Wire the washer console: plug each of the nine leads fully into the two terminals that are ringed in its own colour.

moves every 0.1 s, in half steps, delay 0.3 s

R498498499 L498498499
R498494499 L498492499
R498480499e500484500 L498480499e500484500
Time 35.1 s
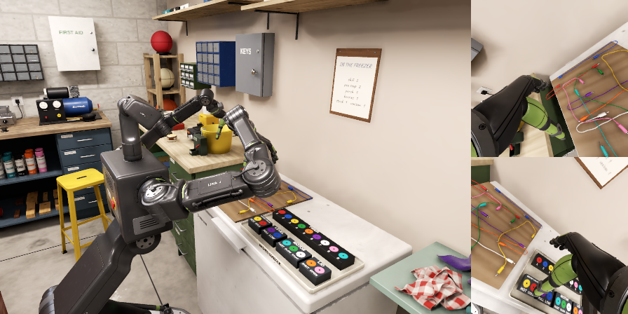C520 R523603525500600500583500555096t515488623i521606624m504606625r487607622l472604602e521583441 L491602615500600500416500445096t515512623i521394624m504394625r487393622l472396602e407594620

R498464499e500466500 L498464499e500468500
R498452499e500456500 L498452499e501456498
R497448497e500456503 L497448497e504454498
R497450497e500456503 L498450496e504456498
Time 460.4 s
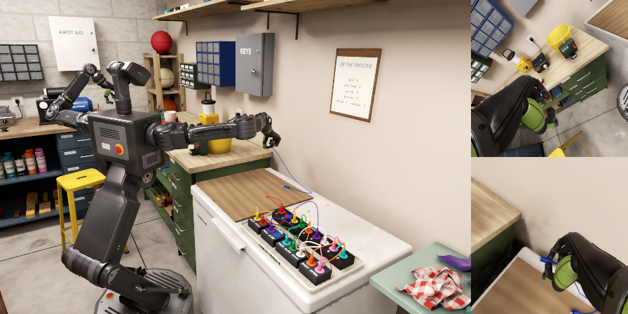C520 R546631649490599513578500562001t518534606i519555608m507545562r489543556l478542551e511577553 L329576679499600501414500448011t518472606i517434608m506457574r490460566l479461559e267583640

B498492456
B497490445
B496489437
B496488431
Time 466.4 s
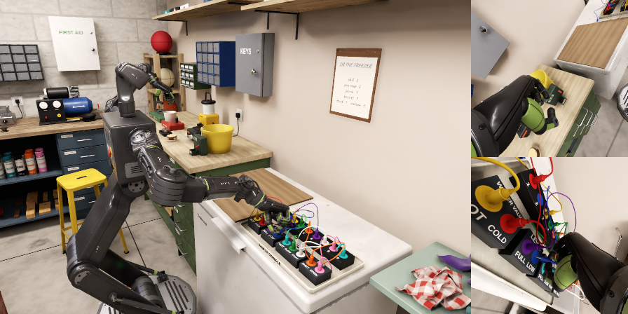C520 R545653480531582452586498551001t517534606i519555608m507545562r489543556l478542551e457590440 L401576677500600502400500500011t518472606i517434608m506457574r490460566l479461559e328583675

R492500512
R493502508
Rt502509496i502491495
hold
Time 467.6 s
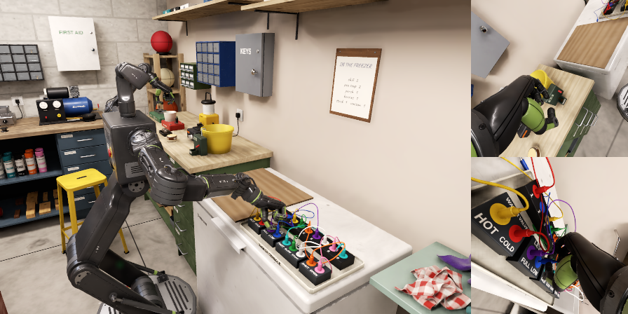C520 R542652484531582452586498551001t517534607i518556609m507545562r489543556l478542551e457590440 L401576677500600502400500500011t518472606i517434608m506457574r490460566l479461559e328583675

hold
R497510497
hold
hold
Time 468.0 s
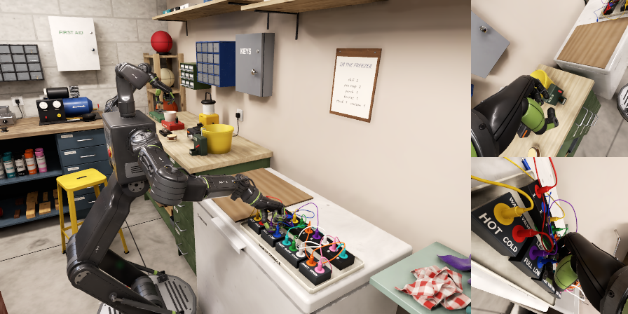C520 R542653484531582452586497551001t516535606i518556609m507545562r489543556l478542551e458590441 L401576677500600502400500500011t518472606i517434608m506457574r490460566l479461559e328583675

hold
R500504497
R501498498500500503500t502511495i502489493m500499502r500500501l500499501
R503492497511498509500t502504497i501497496m500499506r501497503l501497503
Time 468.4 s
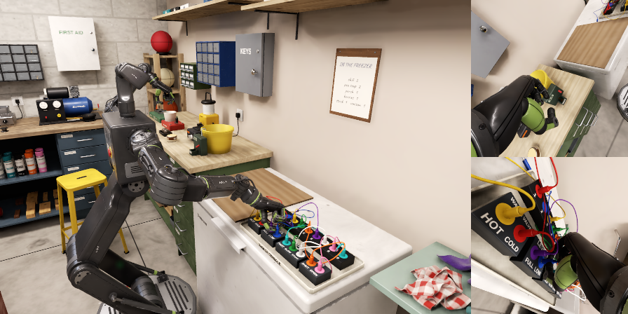C520 R542654484531582452586497551001t516535606i518556609m507545562r489543556l478542551e458590441 L401576677500600502400500500011t518472606i517434608m506457574r490460566l479461559e328583675

R504484493521498515500t502499499i500504498m500499510r501498506l501498507
R505476491525498517500t501497500i499506499m500499507r500499508l501499507
R505472491524496515500i499506500m500500504
R502482494515498510500i500503501m499500504r500500504l500500502
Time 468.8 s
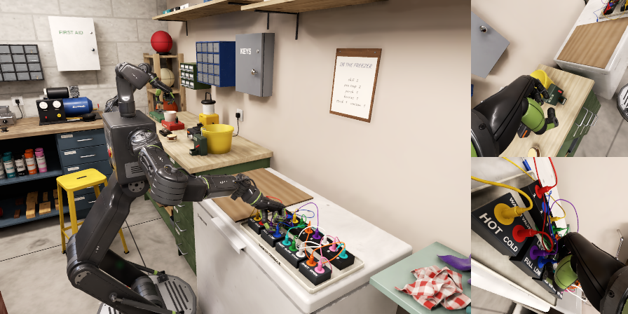C520 R542653484529584455586499552001t516535606i518556609m507544564r490542557l478540552e457590440 L401576677500600502400500500011t518472606i517434608m506457574r490460566l479461559e328583675

R501494498l500500501
R502500501502500501500i500499500m500500502
hold
hold
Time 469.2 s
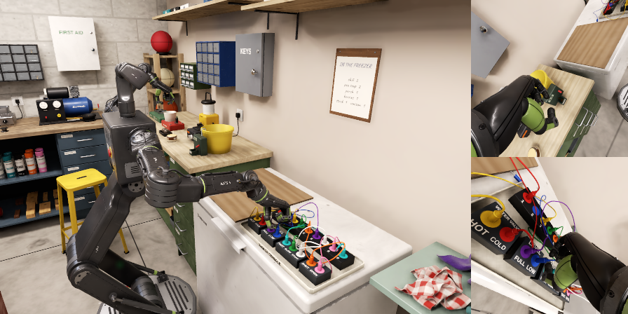C520 R543649483520593469585500553006t518532606i518563608m506544572r490540565l479539559e454590439 L401576677500600502400500500011t518472606i517434608m506457574r490460566l479461559e328583675

hold
hold
Rt500505500i501495500
R499500502
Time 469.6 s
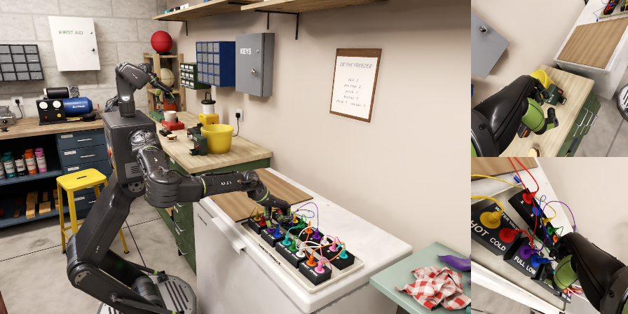C520 R543650483519593470585500553006t518532606i518562608m506543574r490540566l478539559e454590439 L401576677500600502400500500011t518472606i517434608m506457574r490460566l479461559e328583675

Ri501495500
R499502502i500495500
Rt500501500i500495500
Rt500501500i500495500
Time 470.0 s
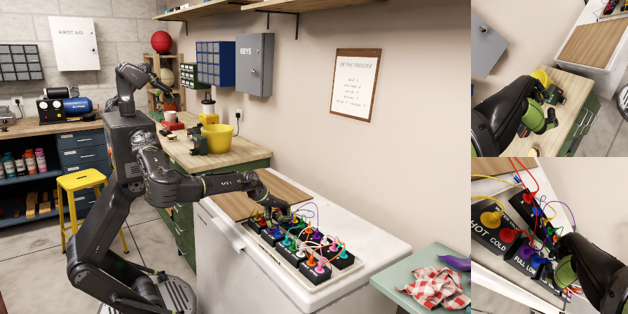C520 R543650483519593470585500553001t518535606i519559608m506543574r490540566l478539559e454590439 L401576677500600502400500500011t518472606i517434608m506457574r490460566l479461559e328583675

R500504500t500498500i500499499
R500514500t501505497i502493496m500500499r500500499l500500499
R500522500t502512493i503488492m500500497r500500497l501500497
R497530497t502516491i503485491m500500497
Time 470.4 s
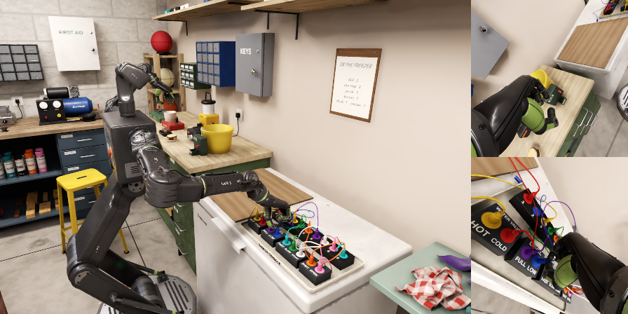C520 R543650483519593470585500553000t517537607i519554609m506543574r490540566l478539559e454590439 L401576677500600502400500500011t518472606i517434608m506457574r490460566l479461559e328583675

R497536495m500500497r500500497
R500536494m500500497r500500497l501500498
R500538494m500500497l500500498
R500542494498500506500m500500497r500500497l500500498
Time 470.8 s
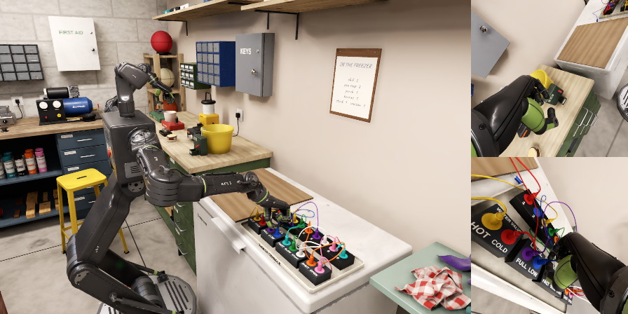C520 R543651484520593470584499553000t517536606i519553607m507544571r490540563l479539557e455590439 L401576677500600502400500500011t518472606i517434608m506457574r490460566l479461559e328583675

R498544493493500508500m500500497r500500497l500500498
R498542493491500508500
R498542490488502508500m500500497r500501498l500501498
hold
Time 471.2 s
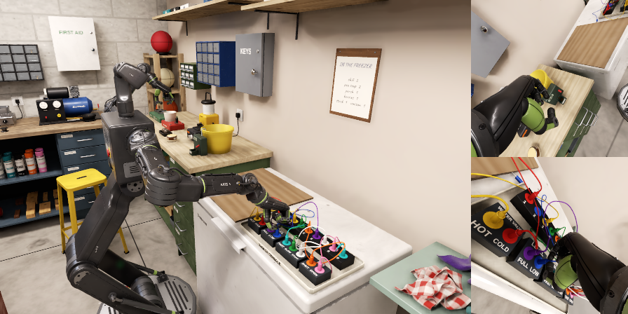C520 R543652484521593471584498554000t517535605i519553606m507544568r491540560l479539555e455590439 L400576677500600502400500500011t518472606i517434608m506457574r490460566l479461559e328583675

hold
Rm500501498r499501499l500501499
hold
R498536490t503516493i503486494m500501499
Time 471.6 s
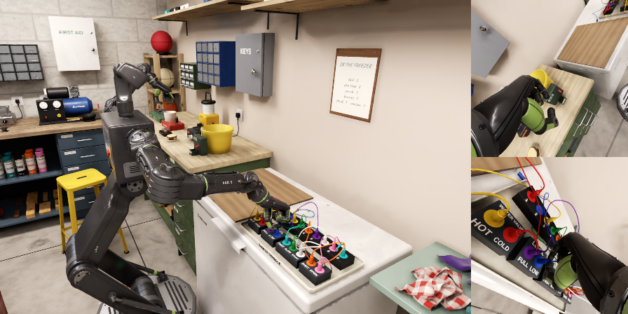C520 R543652484519592466584502554000t517535605i519553606m507544564r491541558l479540552e457589440 L400576677500600502400500500011t518472606i517434608m506457574r490460566l479461559e328583675

R498516490t502510496i501493497m500500503r500500502l500500501
R498494490t501500500i499505501m500498507r500499504l500499503
R498482493496500502500t500494501i498512502m500499506r500499508l501498507
R496470499t500492501i498514501r500499507l500499504
R488462516i499509501m500500502
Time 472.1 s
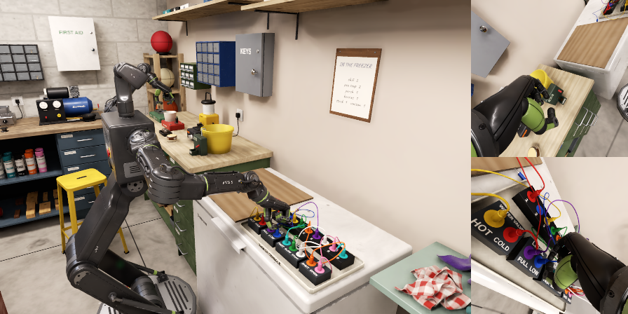C520 R543652484518592466584503554000t517535606i519553606m507545563r490541557l478541552e457589440 L401576677500600502400500500011t518472606i517434608m506457574r490460566l479461559e328583675

R484454534i500503500m499500505r500500502l500500502
R485434548503502503500
R493424557505506507500
R512438571508508509500l501500501
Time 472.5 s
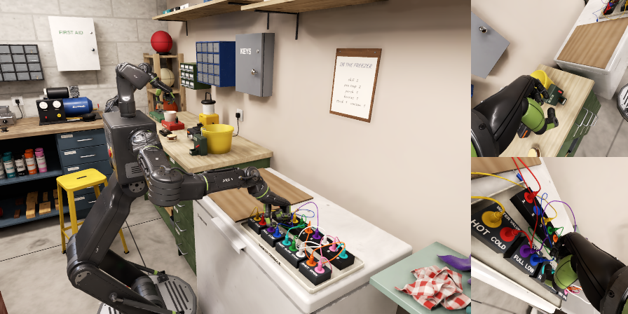C520 R542647484517592465584505553011t517529606i517566608m507544569r490540565l478540557e455590439 L401576677500600502400500500011t518472606i517434608m506457574r490460566l479461559e328583675

R532460586511508512500
R542482592511508512500
R545496595511508509500
R547500596511508509500e573466571
